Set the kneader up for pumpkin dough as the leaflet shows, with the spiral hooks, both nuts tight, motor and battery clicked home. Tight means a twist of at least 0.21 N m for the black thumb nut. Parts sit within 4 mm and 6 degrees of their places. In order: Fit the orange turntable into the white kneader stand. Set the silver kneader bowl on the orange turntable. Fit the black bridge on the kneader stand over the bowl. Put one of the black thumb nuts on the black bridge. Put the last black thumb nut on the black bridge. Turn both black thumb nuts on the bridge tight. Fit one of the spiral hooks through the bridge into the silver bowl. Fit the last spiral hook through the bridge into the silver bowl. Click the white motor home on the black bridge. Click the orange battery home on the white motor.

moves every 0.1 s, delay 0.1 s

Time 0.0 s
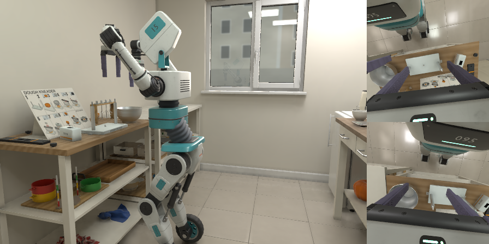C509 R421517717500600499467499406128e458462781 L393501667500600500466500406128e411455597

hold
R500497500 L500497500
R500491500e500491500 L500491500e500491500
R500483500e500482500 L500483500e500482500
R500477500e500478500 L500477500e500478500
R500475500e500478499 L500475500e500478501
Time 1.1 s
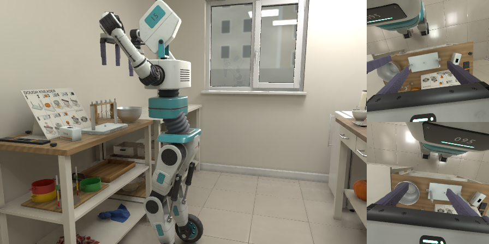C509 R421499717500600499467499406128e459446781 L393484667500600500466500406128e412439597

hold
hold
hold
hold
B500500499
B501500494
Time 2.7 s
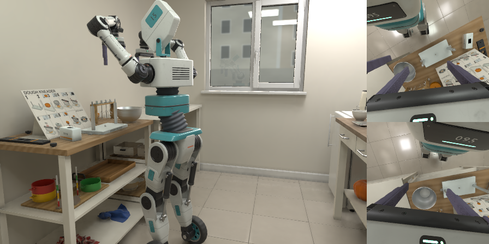C509 R434499737500600499438499421128e487444786 L391483699500600500438500421128e388437624

L500500500 B507499421
B507499420
B508499420
B507500421
B507500424
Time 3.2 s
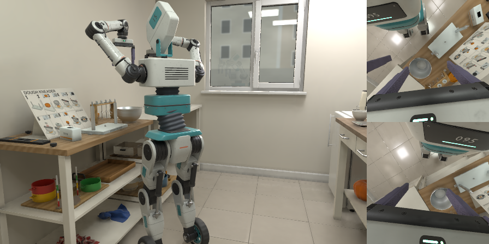C509 R452499752499600500418499443128e517444783 L399483728500600500417500444128e374437658

B507500428
B507499432
B506499438
B505500444
B504500452
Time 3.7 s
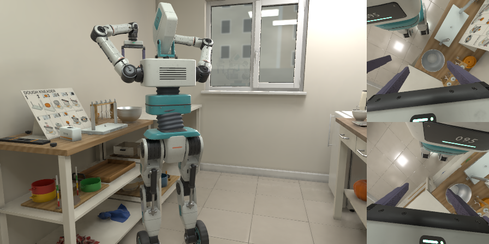C509 R470499760499600500406499467128e541444772 L413483751500600500406500467128e370437690

L499500499 B503500460
B503500469
B502500478
R499500500 B501500488
L499500499
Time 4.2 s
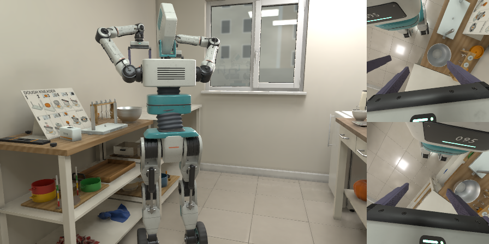C509 R479499762499600500402499479128e553444764 L421483760500600500402500479128e371437707

hold
R499500500
hold
hold
hold
L490506500500497500460
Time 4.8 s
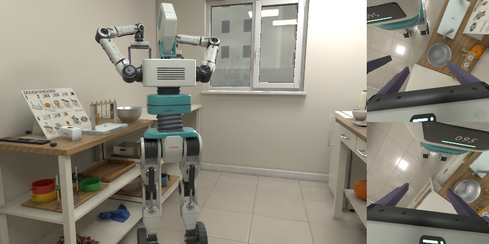C509 R478499762499600500402499479128e553444764 L421483759500600500402500479128e371437707

L478513501500494500460
L462522502500491500460
L450528503500487500500e471522485
L445532504500485500460e471524482
L444533503500485500460
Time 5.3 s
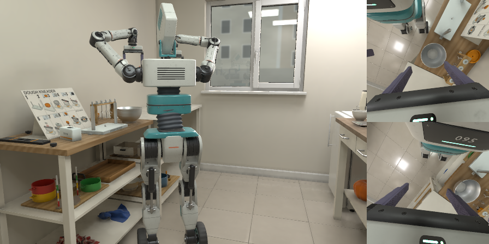C509 R478499762499600500402499479128e553444764 L406492760500600500406500466098e361444703

L443533503500485501460e471536488
L443533503500485501477
L443533504500485501500
L443532504500485501500
L443532504500485501500
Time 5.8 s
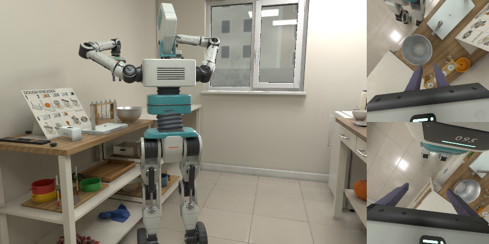C509 R478499762499600500402499479128e553444764 L375511762501600500420501441036e347462695

L443533504500485501500
L443533504500485501500
L443532504500485501500
L443533504500485501500
L445536504501486501500e496517501
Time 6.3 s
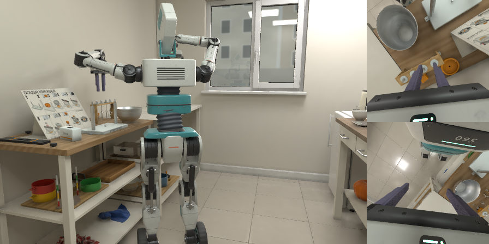C509 R478499762499600500402499479128e553444764 L344529764501600499440500420036e341475691

L451542504501487501500e496519504
L458548504501489501500e497517506
L463552504501491501500e498517508
L467552504501492501500e499516511
L475541504500494501500e500513513
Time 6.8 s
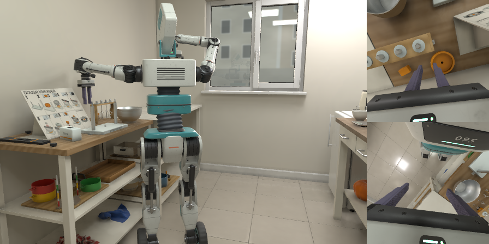C509 R478499762499600500402499479128e553444764 L318553765501600500459500409036e339485694

L484527503501496501500e500507509
L493513503501498501500
L498503502
hold
hold
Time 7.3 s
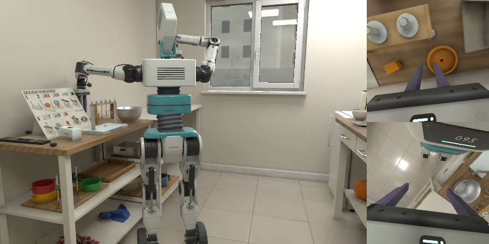C509 R478499761499600500402499479128e553444764 L311567766500600500466500406036e339488698

hold
L500508500
L500517500
L499524500
L499525500
L499522500
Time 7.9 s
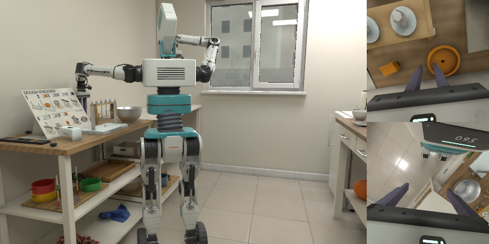C509 R478499762499600500402499479128e553444764 L310573766500600500466500406036e339490699

L500516500501499500500
L500509500
hold
hold
hold
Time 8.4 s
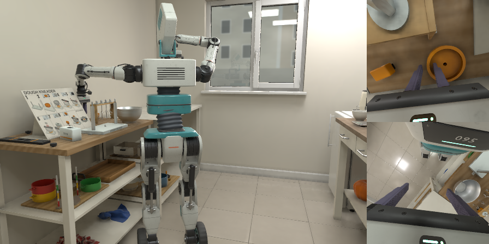C509 R478499762499600500402499479128e553444764 L310580766500600500467500406036e339492700

L500500500500500500464
hold
hold
hold
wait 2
L500494500
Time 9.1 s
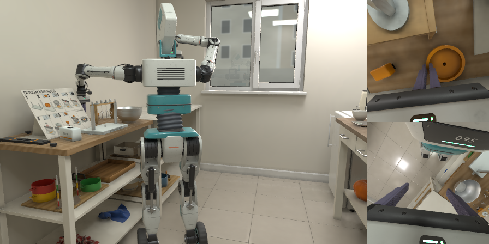C509 R478499762499600500402499479128e553444764 L310580766500600500467500406009e339492700

L500483500
L502468500
L504454501
L505443501
L507439500e501483498
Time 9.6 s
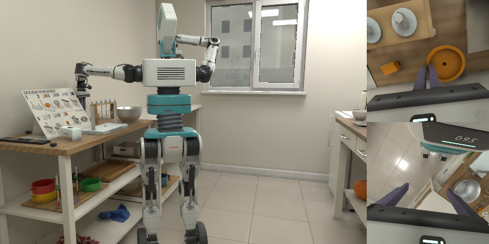C509 R478499762499600500402499479128e553444764 L311567766500600501467501406009e339489697

L510438501e503481499
L516440502
L528448503
L543460505
L553469506
